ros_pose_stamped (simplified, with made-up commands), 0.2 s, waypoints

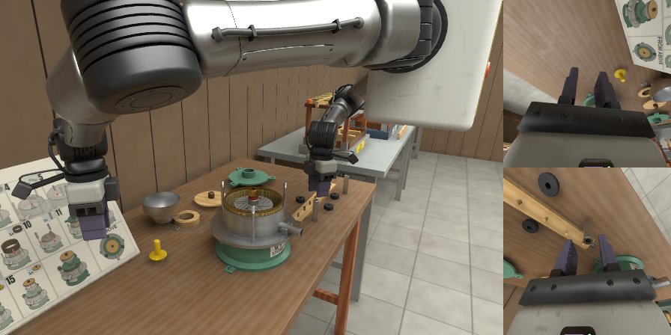R 253 -100 105, 0 0 -100, -79 61 0, 37. L 465 484 189, 0 0 -100, 73 -69 0, 30. Base. Camera -71 789 505, 50 -79 -34, -84 -54 1
right_pose: {position: {x: 0.2533, y: -0.0996, z: 0.1047}, orientation: {x: -0.442, y: 0.897, z: 0.001, w: 0.002}}
right_gripper: {position: 0.0371}
left_pose: {position: {x: 0.4654, y: 0.4840, z: 0.1888}, orientation: {x: 0.918, y: 0.396, z: -0.001, w: 0.002}}
left_gripper: {position: 0.0296}
base: {forward: 0.0000, left: 0.0000, turn_left: 0.000}

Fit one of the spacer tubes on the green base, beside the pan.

right_pose: {position: {x: 0.2524, y: -0.0988, z: 0.0862}, orientation: {x: -0.442, y: 0.897, z: 0.001, w: 0.002}}
left_pose: {position: {x: 0.4649, y: 0.4840, z: 0.1889}, orientation: {x: 0.918, y: 0.396, z: -0.001, w: 0.001}}
base: {forward: -0.0001, left: 0.0000, turn_left: 0.000}
